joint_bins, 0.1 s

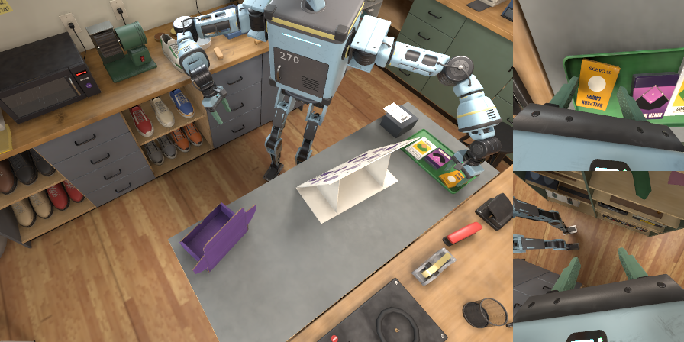R joints 89 57 -82 110 98 -72 -44, 426 -209 144, -2 40 -92, 100 7 1, 70. L joints 72 99 -100 60 117 -59 -92, 167 801 35, 1 1 -100, -71 -70 -1, 72. Torso joints 501. Base. Camera 1161 350 1114, -47 -25 -84, -47 88 1

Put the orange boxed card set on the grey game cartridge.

128 128 128 128 128 128 128 163 127 126 125 127 131 131 127 166 128 128 128 128
